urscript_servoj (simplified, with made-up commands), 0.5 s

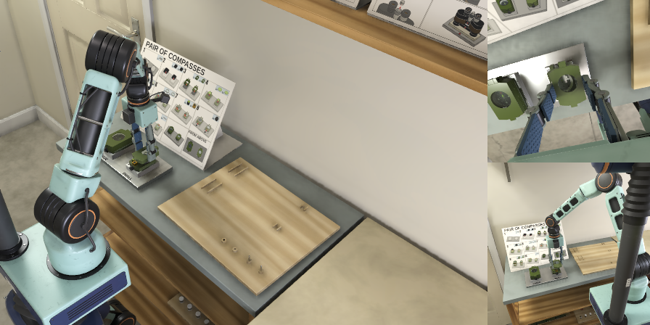R joints -7 29 34 109 -21 49 51, 407 260 92, -1 -1 -100, 3 -100 1, 51. Torso joints 352. Base. Camera -271 -859 1147, 53 54 -65, 72 -69 2
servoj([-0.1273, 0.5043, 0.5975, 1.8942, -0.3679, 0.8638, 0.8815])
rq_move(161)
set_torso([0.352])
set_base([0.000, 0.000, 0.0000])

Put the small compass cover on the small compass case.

servoj([-0.1482, 0.5139, 0.5923, 1.8944, -0.3743, 0.8539, 0.9014])
rq_move(179)
